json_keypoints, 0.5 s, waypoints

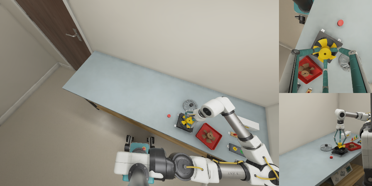R 326 -374 105, 0 0 -100, 94 -34 0, 39, tips 0 -26 199, 20 13 199, -23 13 199. Base. Camera 121 -6 934, 45 4 -89, 8 -100 -1
{"arm": {"points": [326.4, -374.5, 225.2, 298.4, -364.2, 105.4, 353.3, -384.2, 105.1], "thumb": [0.0, -26.2, 198.7], "index": [20.4, 13.0, 199.2], "middle": [-23.1, 13.3, 199.3]}, "base": [0.0, 0.0, 0.000]}

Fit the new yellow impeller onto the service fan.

{"arm": {"points": [326.0, -374.9, 210.4, 305.1, -367.2, 90.5, 346.0, -382.1, 90.3], "thumb": [0.0, -17.0, 196.4], "index": [6.7, 6.3, 195.2], "middle": [-7.9, 5.1, 195.1]}}
